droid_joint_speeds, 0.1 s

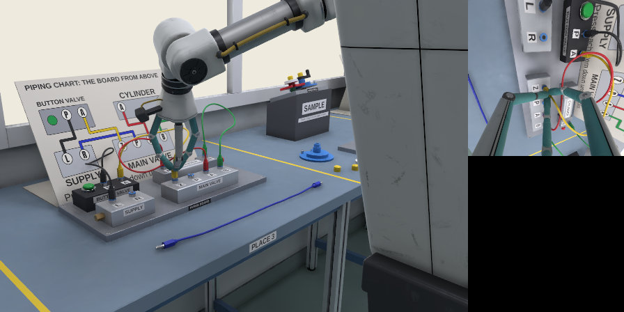R joints 93 40 -116 100 63 -67 98, 688 -239 887, 34 -18 -92, 81 -44 39, 1, tips 0 0 197, 10 6 199, -6 7 199. Torso joints 388. Base. Camera -70 268 1187, 71 -64 -29, -67 -75 1

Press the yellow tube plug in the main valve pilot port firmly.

[-0.01, 0.00, -0.01, 0.02, -0.08, 0.01, 0.05, 1.00, 0.000, 0.000, 0.000, 0.000, 0.000, 0.000, 0.000, 0.000, 0.000, 0.000, 0.000, 0.000, 0.00]
